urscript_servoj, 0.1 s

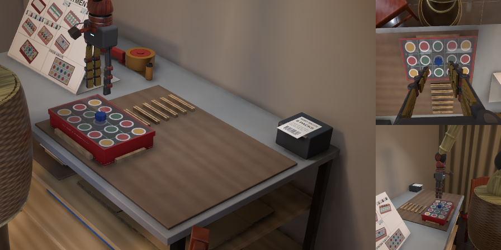R joints 14 -6 53 105 0 28 -7, 416 -96 177, -1 0 -100, 13 99 0, 50. Torso joints 327. Base. Camera -626 -1236 913, 69 54 -49, 64 -76 7
servoj([0.2482, -0.1076, 0.9277, 1.8378, 0.0080, 0.4898, -0.1284])
rq_move(158)
set_torso([0.327])
set_base([0.000, 0.000, 0.0000])

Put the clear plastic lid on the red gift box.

halt
